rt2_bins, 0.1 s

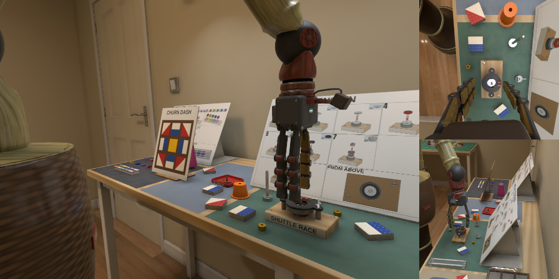R 599 -127 84, -1 0 -100, 89 46 -1, 70. Base. Camera 271 -515 251, 34 93 -13, 93 -35 -5

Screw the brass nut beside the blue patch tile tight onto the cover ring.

0 113 130 128 129 129 139 198 128 128 128
